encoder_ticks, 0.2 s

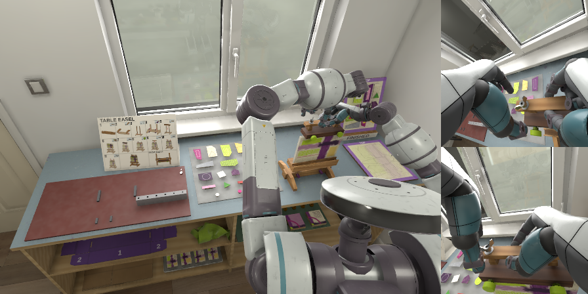R joints 95 48 -42 100 82 -60 49, 821 -141 368, -2 71 -70, 99 10 8, 9, tips 24 38 153, 25 77 154, 9 56 79. L joints 150 7 -105 78 85 -104 101, 796 -73 408, -8 13 -99, -76 -65 -2, 49, tips 21 -11 153, 21 -106 154, 9 -54 93. Torso joints 378. Base. Camera -215 347 1112, 75 0 -67, 2 -100 2
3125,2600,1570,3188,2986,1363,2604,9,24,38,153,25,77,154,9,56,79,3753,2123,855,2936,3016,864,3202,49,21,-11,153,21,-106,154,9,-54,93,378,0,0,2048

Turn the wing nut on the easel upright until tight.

3124,2600,1569,3188,2985,1363,2605,0,29,66,142,29,50,144,9,56,79,3759,2146,856,2979,2998,902,3187,49,21,-11,153,21,-106,155,9,-54,92,379,0,0,2048
